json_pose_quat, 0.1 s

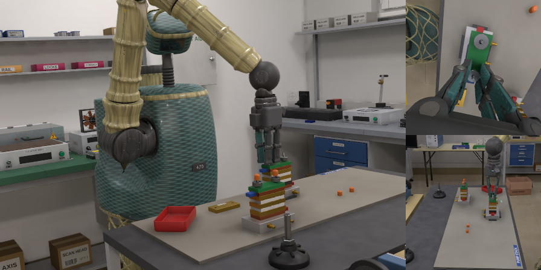R 542 -6 135, 1 0 -100, 99 -16 1, 19. Camera 1482 -972 410, -78 61 -15, 62 78 -6
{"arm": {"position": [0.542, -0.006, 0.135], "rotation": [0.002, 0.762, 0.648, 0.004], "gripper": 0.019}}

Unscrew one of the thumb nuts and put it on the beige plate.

{"arm": {"position": [0.543, -0.005, 0.135], "rotation": [0.001, 0.731, 0.682, 0.004], "gripper": 0.000}}
